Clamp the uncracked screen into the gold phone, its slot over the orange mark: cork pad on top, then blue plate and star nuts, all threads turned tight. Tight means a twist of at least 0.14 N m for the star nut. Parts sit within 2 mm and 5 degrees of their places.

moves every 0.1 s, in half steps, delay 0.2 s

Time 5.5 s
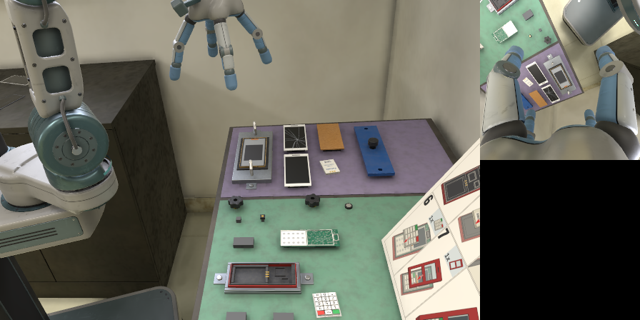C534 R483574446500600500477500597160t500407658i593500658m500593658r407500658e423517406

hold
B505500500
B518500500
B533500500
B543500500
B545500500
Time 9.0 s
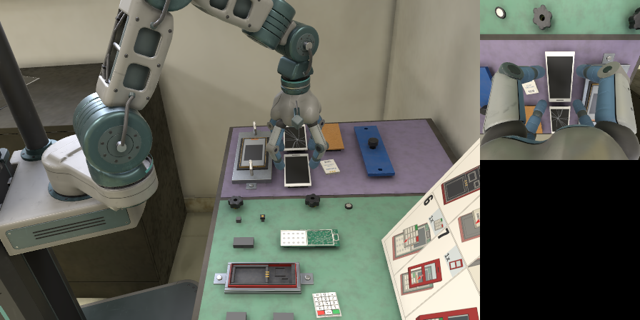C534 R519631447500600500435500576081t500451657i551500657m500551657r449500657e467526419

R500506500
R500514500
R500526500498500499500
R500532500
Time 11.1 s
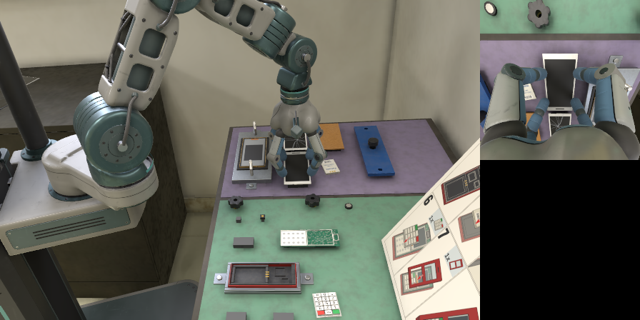C534 R519635448500600500435500576070t500455657i545500657m500544657r455500657e468527420

R464440529
R443460547
R432484558
R424498561
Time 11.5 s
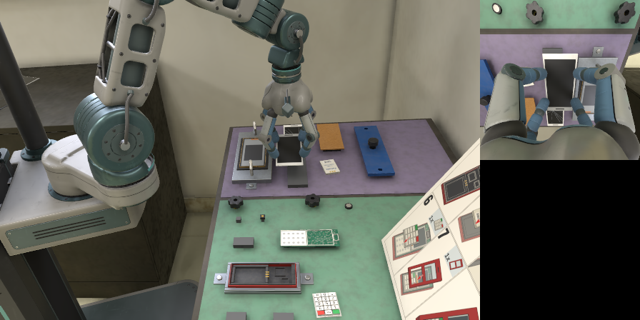C534 R512624453500600500435500576070t500455657i545500657m500544657r455500657e460522419

R426506561
R442524549
R461540534
R481540517
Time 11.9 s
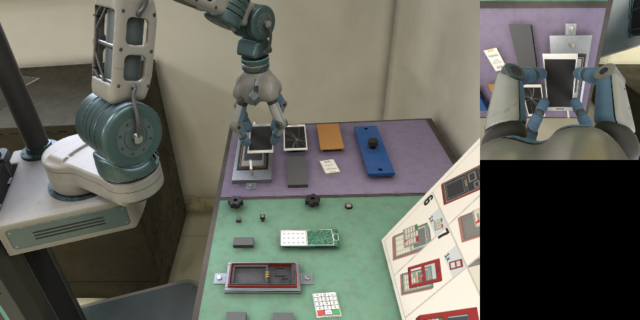C534 R497626465500600500435500576070t500455657i545500657m500544657r455500657e455521423

R493528504
R500514500
hold
hold
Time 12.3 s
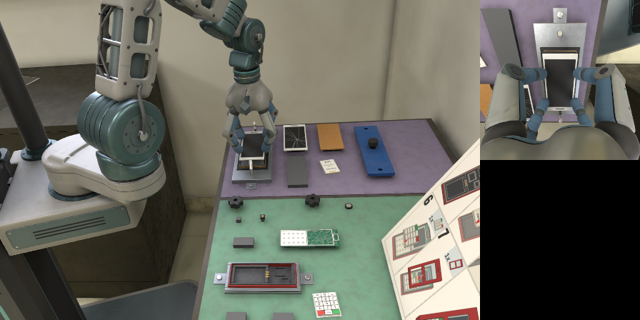C534 R495632468500600500435500576070t500455657i545500657m500544657r455500657e457522426

hold
R500504498t500507499i488500498m500489498r511500498
R500510500t500505499i491500498m500491498r509500498
R500512500t500504500i493500499m500493499r507500499
R500512500500498498500t500503500i494500499m500494499r506500499
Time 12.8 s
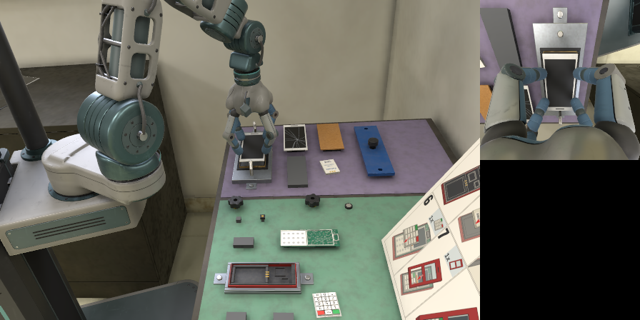C534 R495633468500600500435500576070t500455657i545500657m500544657r455500657e458522426

R498510500i495500499m500495499r505500499
R498506500500500500500t500502499m500496499r504500499
R500502500i496500499
Rm500497499r503500499
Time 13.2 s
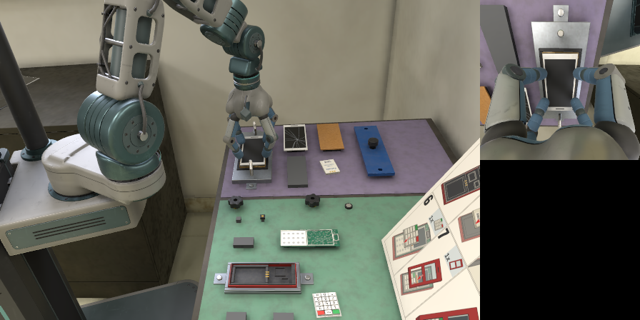C534 R495636468500600500435500576070t500455657i545500657m500545657r455500657e458523427

Rt500501500i497500499
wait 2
Ri498500500m500499500r502500500
R500500500t500499500i500500501m500501500r499500500
Rt500498500i501500500m500502500r498500500
Ri502500500
Rm500502500
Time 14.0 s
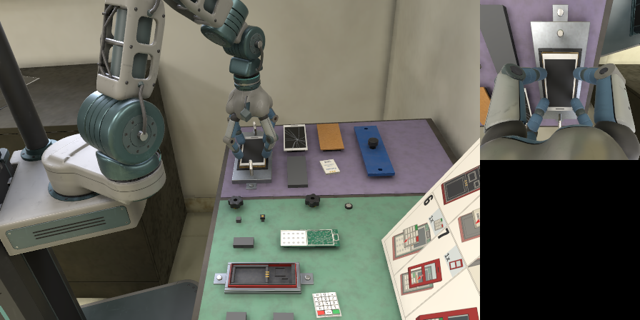C534 R495636468500600500435500576071t500455657i545500658m500545657r455500657e458523427

Ri501500500
R500498500t500495500i505500500m500505500r495500500
R500490500
R502476500
R511456504
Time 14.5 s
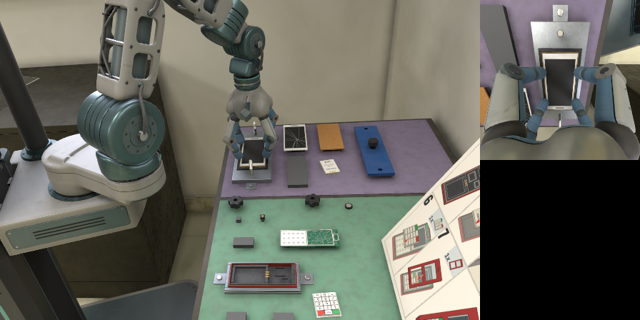C534 R495635468500600500435500576078t500451657i548500658m500548657r452500657e458522427

R524444507
R553454514e515508501
R579474522
R595490527
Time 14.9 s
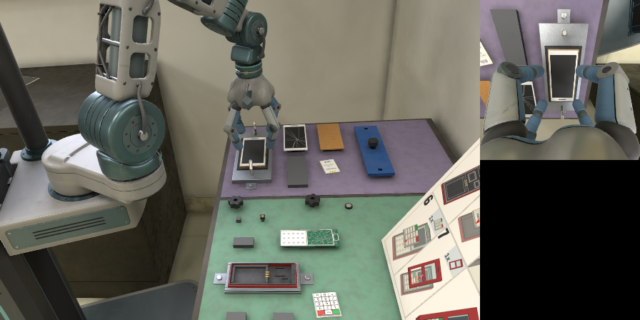C534 R498626469500600500435500576083t500449657i551500657m500551657r449500657e458522425

R600498530
R597500528
R597500526
R597502528
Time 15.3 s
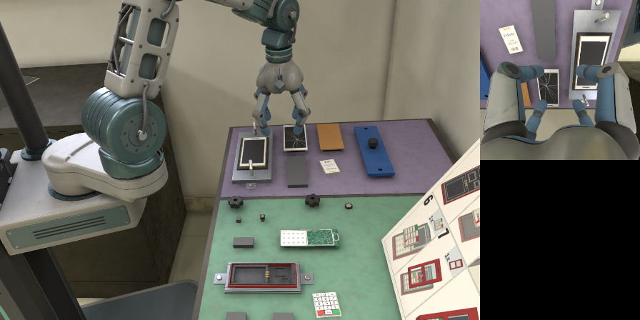C534 R519624474499600500435500576083t500449657i551500657m500551657r449500657e471528434

R595506527
R581518522
R562532518
R533534511
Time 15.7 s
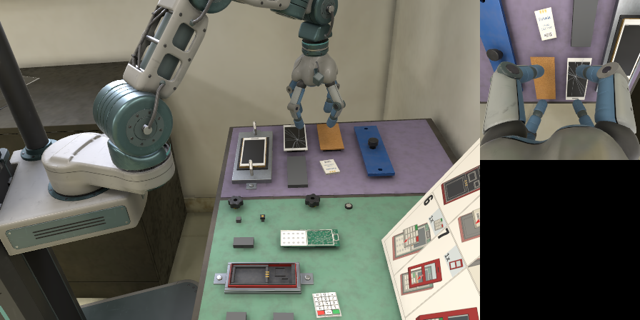C534 R539624480499600500435500576083t500448657i551500657m500551657r449500657e484537442

R511528504
R500514500
hold
hold
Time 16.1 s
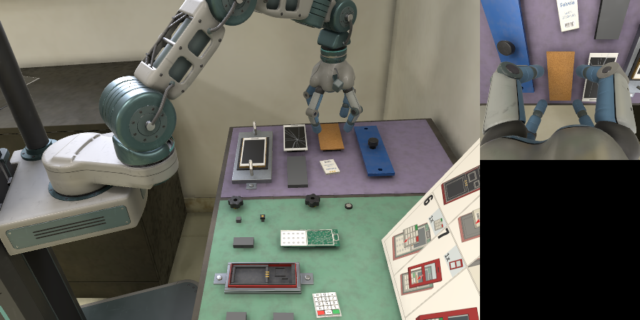C534 R545631481500600500435500576083t500448657i551500657m500551657r449500657e488541445

hold
R500506498500502500500
R500514500
R498526500
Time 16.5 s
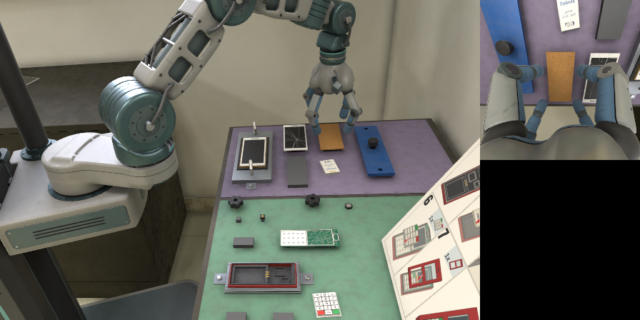C534 R545631482500600500435500576083t500448657i551500657m500551657r449500657e488541445

R498534500
R498530500
R500518500
R500508498
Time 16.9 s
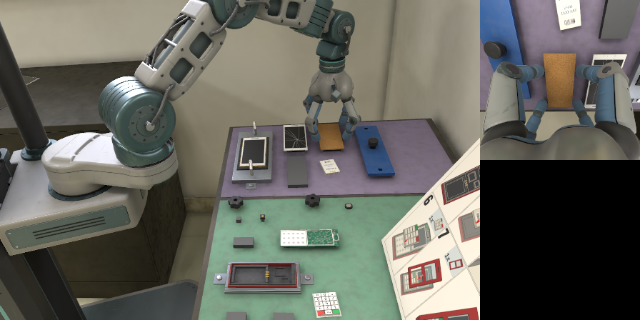C534 R545637482500600500435500576083t500448657i551500657m500551657r449500657e489543446

hold
R500500500
hold
Rt500506500i494500500m500495500r506500500
Rt500512500i488500500m500488500r512500500
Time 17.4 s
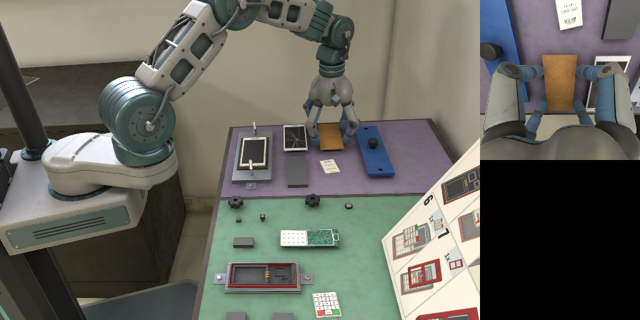C534 R545638482500600500435500576083t500448657i551500657m500551657r449500657e489544446

Rt500505500i496500500m500496500r504500500
Rt500503500i494500499m500494499r506500499
Rt500506499i490500498m500490498r510500498
Rt500509498i486500497m500486497r514500497
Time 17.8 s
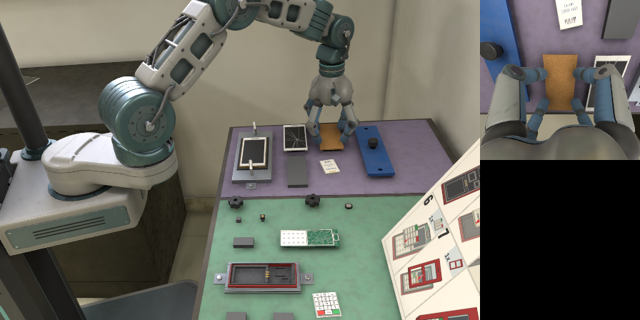C534 R545638482500600500436500576069t500456657i544500657m500544657r456500657e489544446

R500500500
R500492500
R500482500
R498460500
R491444498
R465440490e463464474
R432448481e443454460
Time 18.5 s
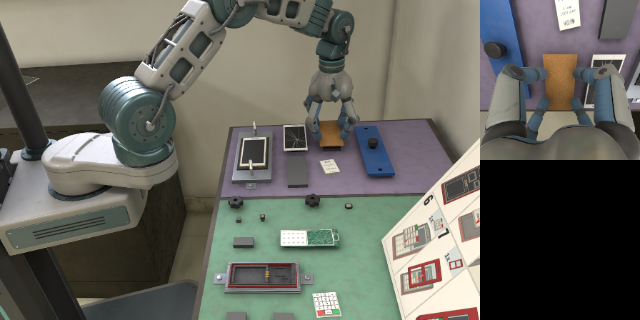C534 R544632482500600500436500576069t500456657i544500658m500544657r456500657e487540445

R409468472
R398488471
R395500472
R392500470
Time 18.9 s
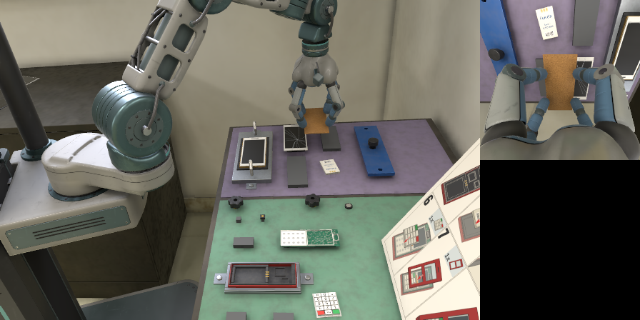C534 R529624477501600500436500576069t500456657i544500658m500544657r456500657e474530436

R392500470
R396504471
R411520474
R433538479
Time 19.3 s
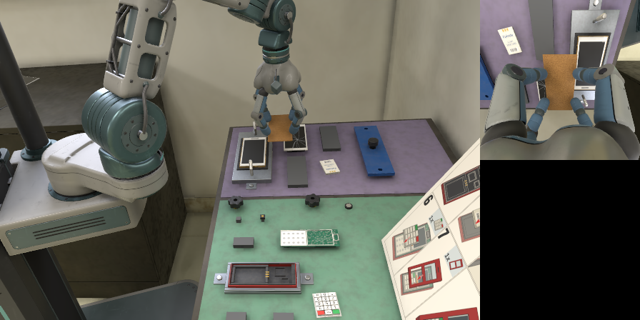C534 R507624471501600500436500576069t500456657i544500658m500544657r456500657e459522426

R463540490
R487532497
R498518500
hold
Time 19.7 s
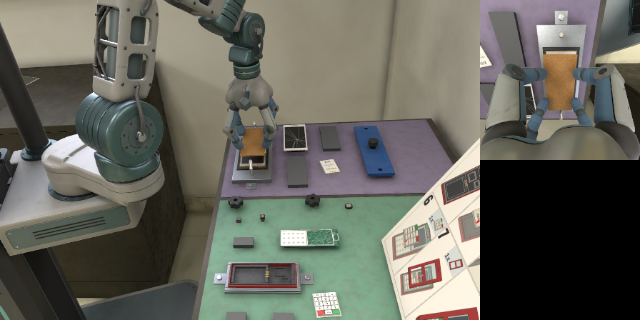C534 R495631467500600500436500577069t500456657i544500658m500544657r456500657e456522425

hold
hold
R500504500t500507499i489500498m500489498r510500498
R500510500t500505499i491500498m500492498r508500498
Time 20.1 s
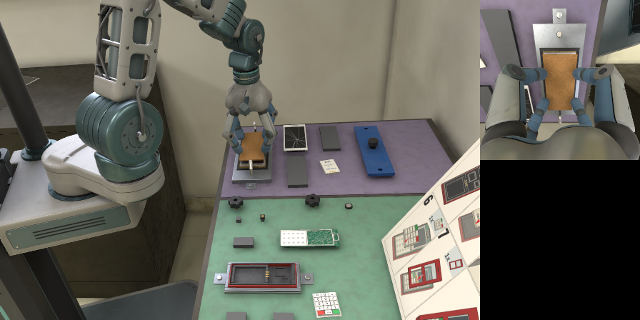C534 R495632468500600500436500576069t500456657i544500658m500544657r456500657e457522425

R502512500t500504499i493500498m500493498r507500498
R502512500i494500499m500494499r506500499
R500510500t500503499m500495499r505500499
Ri495500499
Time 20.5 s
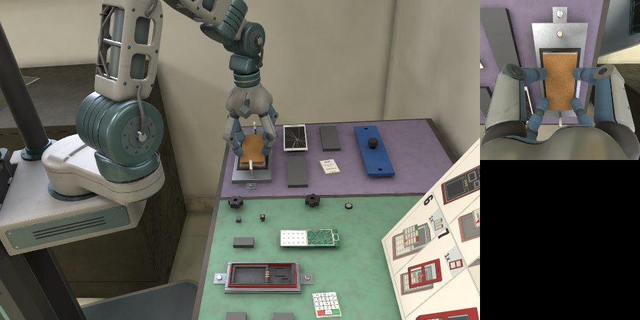C534 R495634467500600500436500576069t500456657i544500658m500544657r456500657e458523427

R500502500m500496499r504500499
Rt500502500i496500499
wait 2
Ri497500500m500497500r503500500
Rt500500499i499500500m500499500r501500500
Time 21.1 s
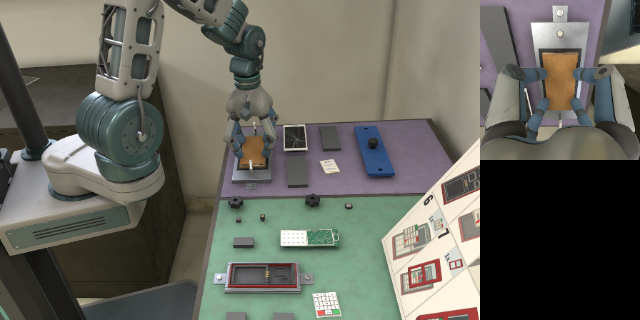C534 R495635467500600500436500576070t500456657i544500658m500544657r456500657e458523427

Rt500498500i502500500m500502500r498500500
Rt500497500i503500500m500503500
Rr497500500
Rr498500500
Rr499500500
hold
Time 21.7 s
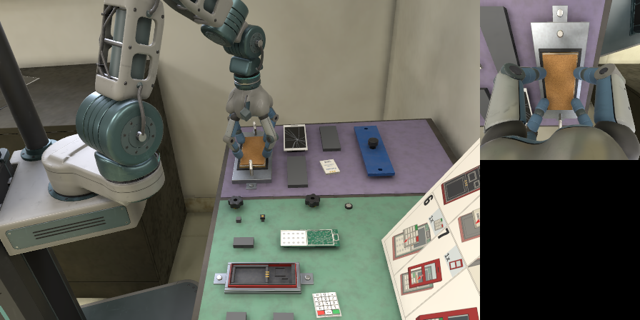C534 R495635467500600500436500576075t500453657i547500658m500547657r453500657e458523427

hold
R500488500t500491500i510500500m500510500r490500500
R502472500
R518452498t500492500
R542442496
R575458494i501500500
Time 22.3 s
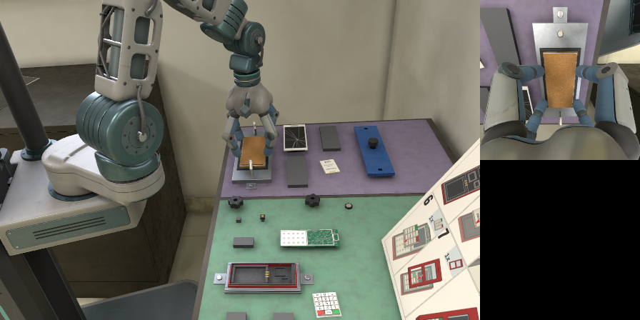C534 R495631467500600500435500576090t500445657i554500658m500554658r446500657e456522425

R599480493
R611496492
R613500489e566536519
R611502490
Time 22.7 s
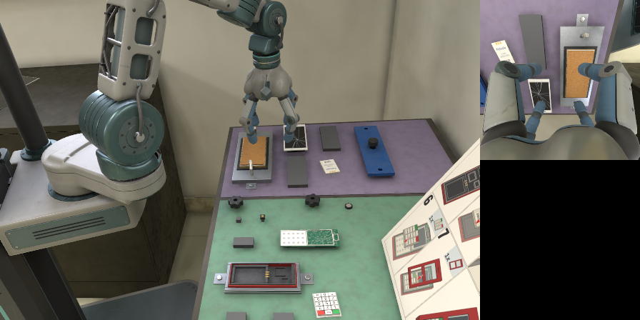C534 R512623466500600500435500576094t500444657i556500658m500556657r443500657e465524427

R611502490
R612500494
R613500491
R613502491
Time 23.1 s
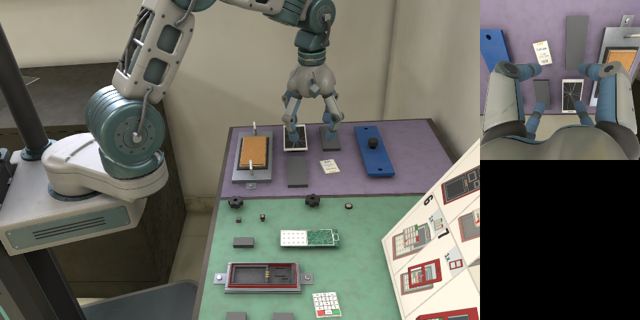C534 R536624464499600500435499576094t500444657i556500658m500556657r443500657e480533431

R609506492
R593520494
R573536495
R543540498
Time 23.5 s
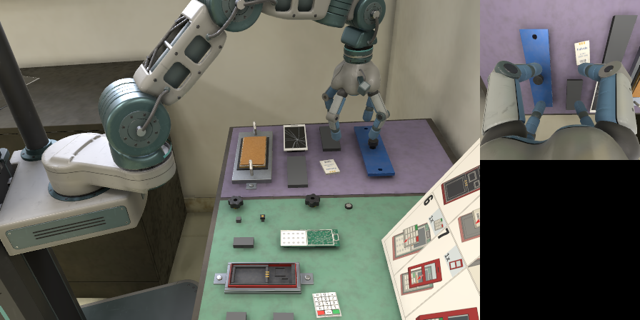C534 R559624462499600500435499576094t500444657i556500658m500556657r443500657e496546437

R516534500
R502518501
R498506500500498498500
hold
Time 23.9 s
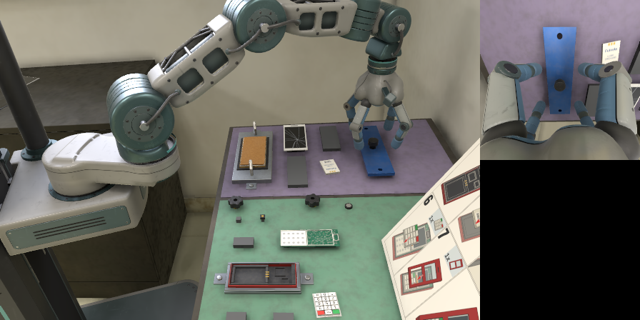C534 R567632461499600500435500576094t500444657i556500658m500556657r443500657e501552438

hold
R500506502
R500514502
R500526502
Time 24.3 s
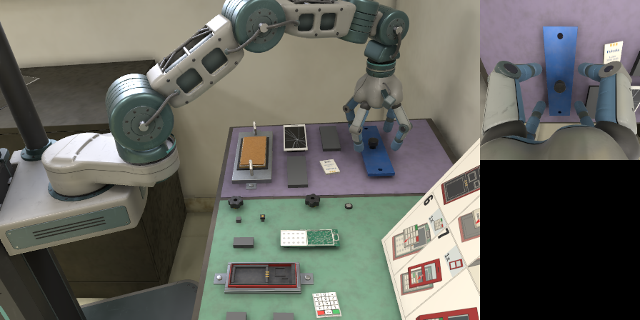C534 R567632462500600500435500576094t500444657i556500658m500556657r443500657e500552439

R500532500500502500500
R500528500
R500520500
hold
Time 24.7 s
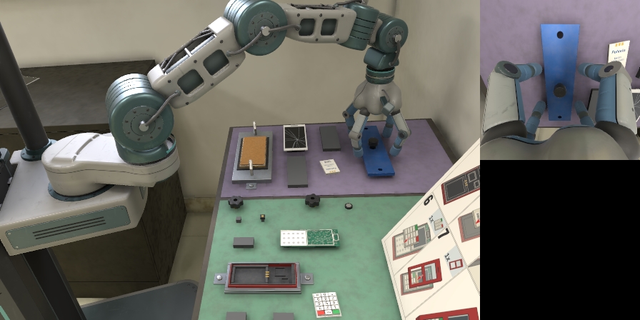C534 R567638462500600500435500576094t500444657i556500658m500556657r443500657e501554439

hold
hold
hold
Rt500506500i494500500m500494500r506500500
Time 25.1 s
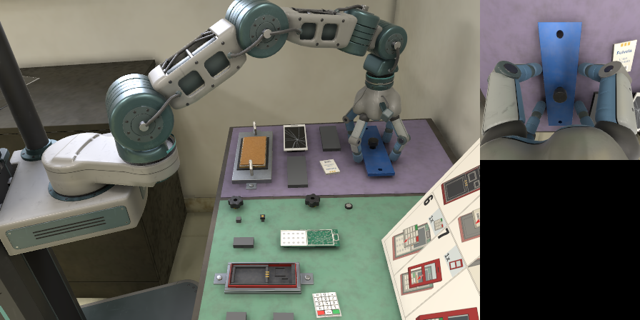C534 R567640462500600500435500576094t500444657i556500658m500556657r443500657e501555439

R500500498500498500500t500512500i488500500m500488500r512500500
Rt500512500i488500500m500488500r512500500
Rt500501500i499500500m500499500r501500500
Rt500505499i490500498m500491498r509500498
Rt500511497i481500495m500482496r518500496
R500494500t500516496i474500493m500475494r525500494
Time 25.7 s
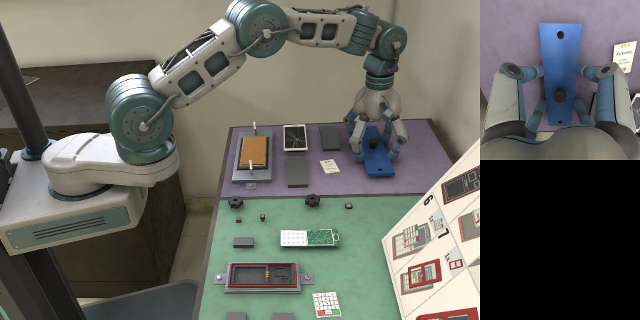C534 R567640462500600500435500576083t500449657i551500658m500551657r449500657e501555439

R500482500
R500458500
R496440501
R476424504e472462488
R451422503
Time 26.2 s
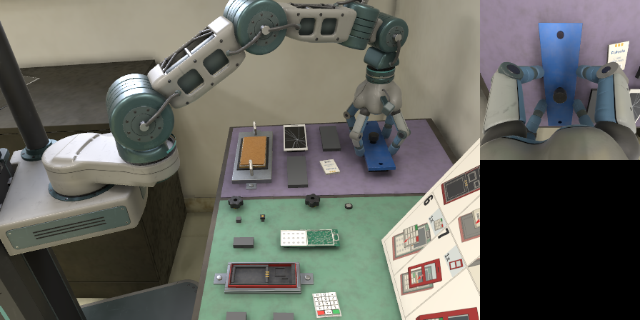C534 R567632462500600500435500576081t500450657i551500657m500550657r450500657e500551439

R423446504
R403478507
R393494509
R391496508
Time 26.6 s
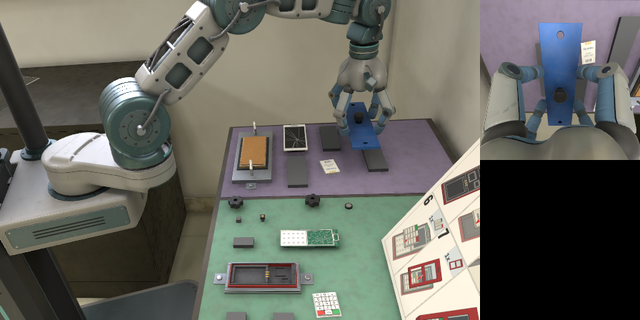C534 R552622463501600500435501576081t500450657i551500657m500550657r450500657e488539434

R391498508
R391498510
R393498509
R393498509
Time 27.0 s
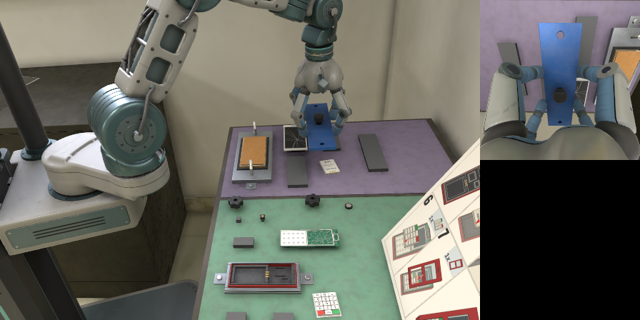C534 R529621465501600500435501576081t500450657i551500657m500550657r450500657e472528429

R391498510500500502500
R393500509
R403510507
R421520507
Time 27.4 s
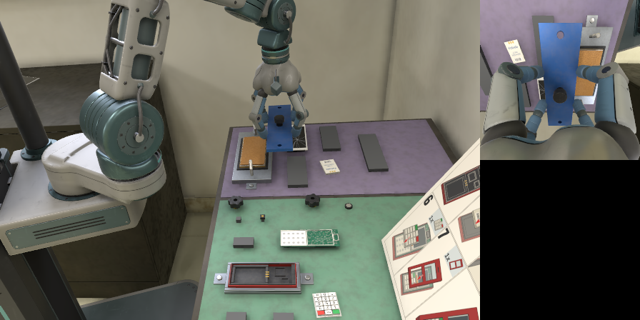C534 R506621467501600500435501576081t500450657i551500657m500550657r450500657e458522424

R453524503
R482524502
R498516500
hold
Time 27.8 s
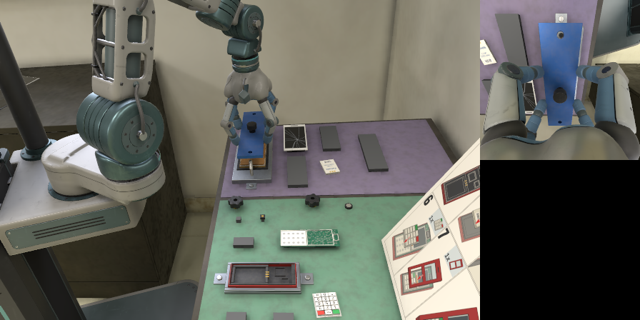C534 R495626467501600500435500576081t500450657i551500657m500550657r450500657e454520423

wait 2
R500498500t500512497i479500495m500480495r520500495
R500502498t500509499i484500497m500485497r516500497
R500508498t500507499i487499498m500488498r512499498
R500510498t500505499i490499498m500491498r510499498
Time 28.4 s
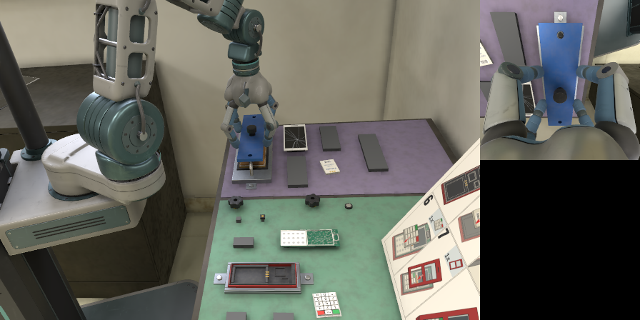C534 R495627468500600500435500576081t500450657i551500657m500550657r450500657e455521424

R500510500t500505500i492499499m500493499r508499499
R500510500t500504500i493499499m500494499r507499499
R500510500t500503500i493499499r506499499
R500508500i494499499m500495499r505499499
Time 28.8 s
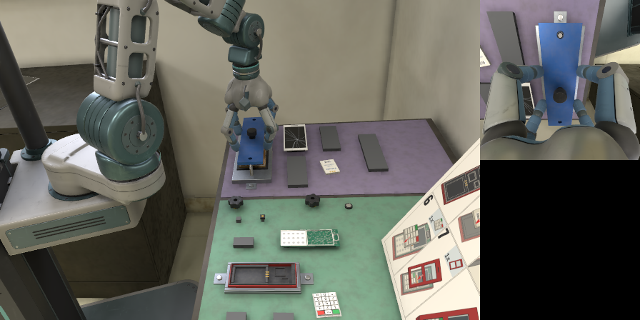C534 R495630467500600500435500576083t500449657i551500658m500551657r449500657e456521425

R500508500i495499499r505499499
R500510500i495499499m500496499r505499499e502508500
R500510500t500503499i495499499r505499499
R500508498i495499499r504499499
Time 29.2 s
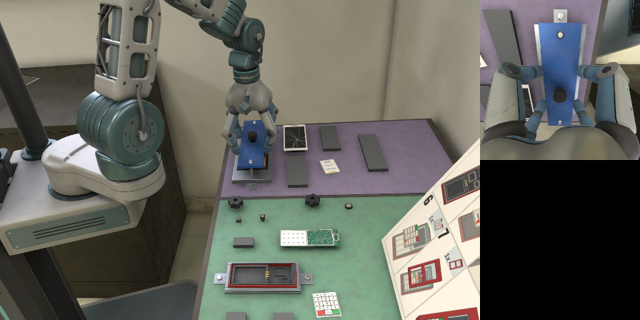C534 R495632467500600500435500576083t500449657i552500658m500551657r448500657e457522426

R500510500t500502500r504499500
R500510500i495499500r504499500
R500510500i495499500r504499500
R500510500i495499500m500497500
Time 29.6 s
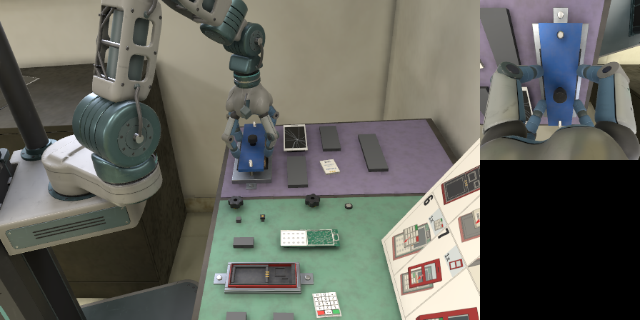C534 R495635467500600500435500576084t500449657i552500657m500552657r448500657e458523426

R500508500i495499499r504499499
R498504500i495499499r504499499
R500498500
hold
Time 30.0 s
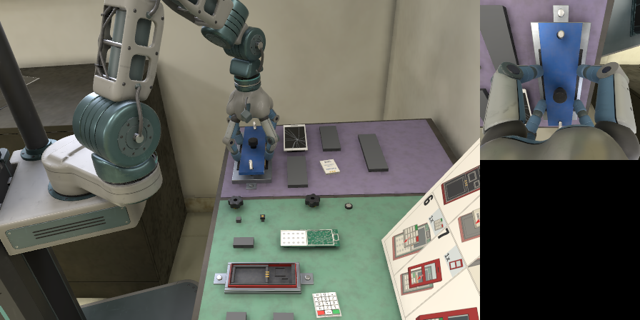C534 R495636467500600500435500576084t500448658i552500658m500552657r448500657e458524427

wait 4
R498500500t500501500i498500500m500498500r502500500
R498498500t500501500i499500500m500500499r501500500
R500488500t500498500i502500500m500502500r498500500
R499472496500498500500t500497500i503500500m500503500r497500500
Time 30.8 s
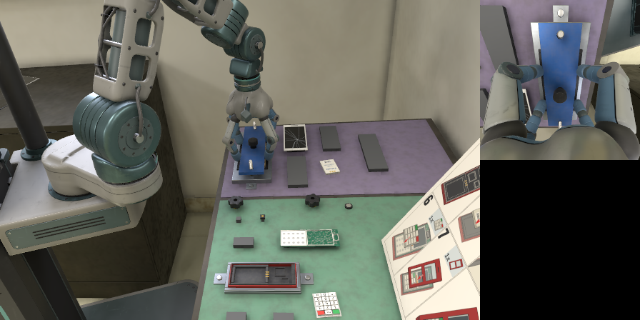C534 R495636467500600500435500576085t500448658i552500658m500552657r448500657e458523427

R496448482500494500500
R491436463500486500500t500498500
R484454432500472500500
R478478407500460500500
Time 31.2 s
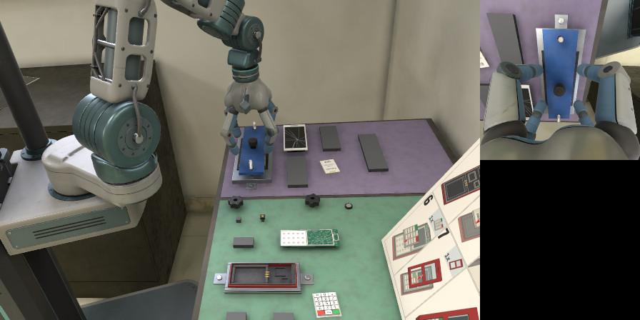C534 R494627464500600500431500572090t500446658i555500658m500554657r445500657e453520420

R474494393500454500500
R474498391500452500500
R474500391498452500500
R475504395498454500500
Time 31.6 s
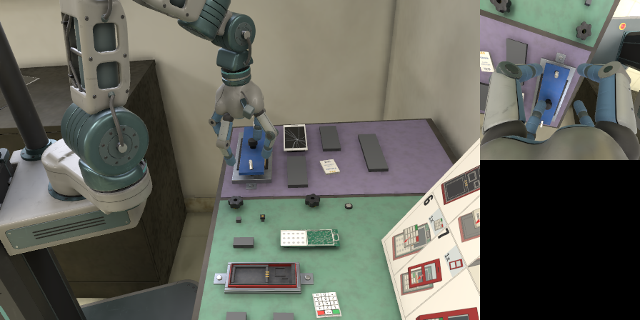C534 R489624442501600501412500547090t500445658i555500658m500555657r445500657e441517405

R476522409498462500500
R481538429498470500500
R493540461498484500500
R499532486500494500500
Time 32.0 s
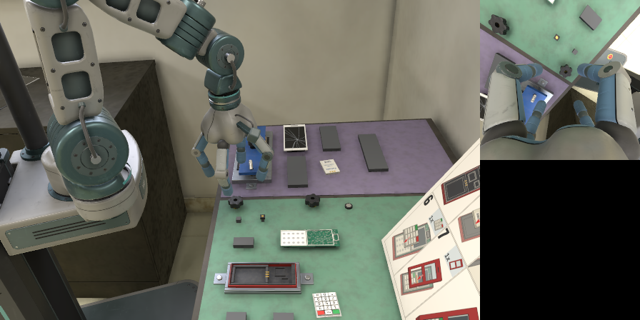C534 R484628423500600501402500520090t500445658i555500658m500555657r445500657e434517398

R500518500
hold
hold
hold
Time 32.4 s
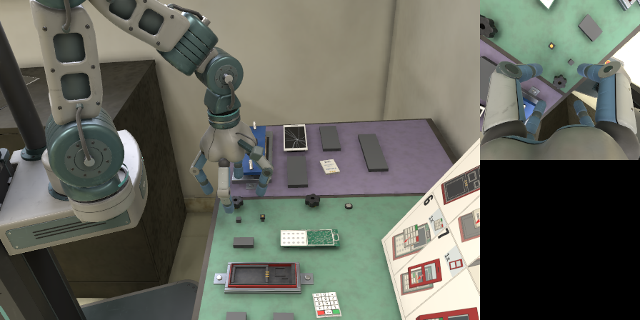C534 R483632421500600501401500517091t500445658i555500658m500555657r445500657e436517398

R500506500t500512500i488500500m500488500r512500500
R500512500498500500500
R502516500t500512500i488500500m500488500r512500500e511508504
R502518500498498500500t500513500i487500500m500488500r512500500e511510504
R498520499500498500500t500502500i498500500m500498500r501500500e511510504
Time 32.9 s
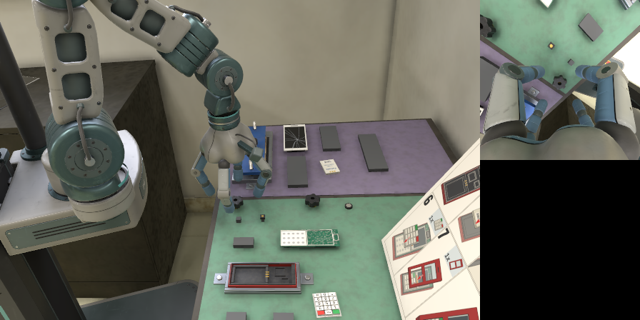C534 R484634421500600500401500517072t500455658i546500658m500546658r454500657e438518399

R500520502t500505498i492500498m500493498r507500498e514508505
R500518502t500504500i495500500m500495500r505500500
R500514500t500505500m500495500r505500500
R500508500m500497501r503500501
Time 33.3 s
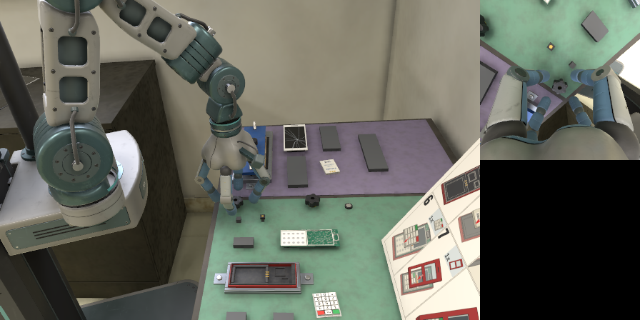C534 R484638421500600500401500516058t500462657i538500657m500539657r461500657e440520400

Rt500502500i497500500m500498500r502500500
Rt500507498i490500497m500490497r510500497
Rt500501500i499500500m500499500r502500500
Rt500505500i495500500m500496500r504500500
